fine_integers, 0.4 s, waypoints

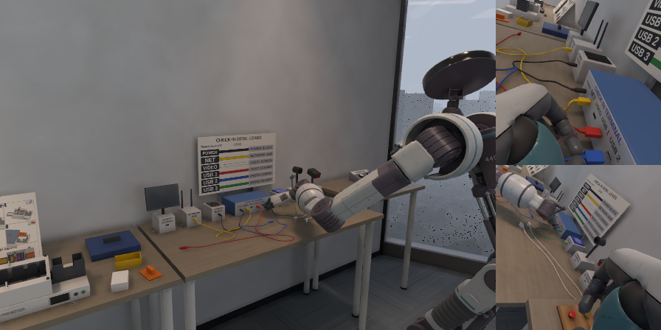R 593 -492 1087, 16 11 -98, 60 78 18, 9, tips 24 37 133, 26 80 135, 8 54 93. L 930 274 836, 75 5 -66, 10 -99 4, 0, tips 25 -45 133, 28 -65 136, 9 -56 79. Base. Camera -479 1378 1425, 81 -55 -18, -56 -83 0
59290,-49223,108692,9720,28583,2335,944,2427,3728,13283,2598,7982,13506,849,5443,9296,92982,27396,83553,-28574,-1654,-12896,0,2491,-4505,13337,2819,-6542,13574,858,-5565,7883,0,0,0

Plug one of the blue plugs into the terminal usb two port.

59308,-49225,108674,9721,28585,2340,930,2426,3698,13324,2627,7983,13474,848,5449,9312,93276,27660,83254,-28566,-1674,-12891,5,2512,-5032,13085,2900,-6040,13286,860,-5575,7885,-5,-2,-1
